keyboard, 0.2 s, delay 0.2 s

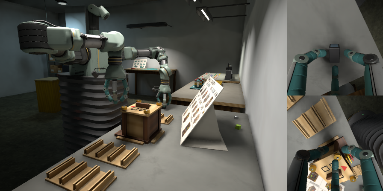R -119 191 776, 0 100 0, -6 0 100, 36, tips 0 -26 146, 23 13 146, -23 14 146. L 153 354 1300, 0 100 0, -84 0 55, 49, tips 0 32 146, 28 -16 146, -28 -16 147. Base. Camera 387, 0 22 98, 100 -1 0

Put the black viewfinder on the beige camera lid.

L> x14 thumb 0 -10 0 index -9 5 0 middle 5 3 0
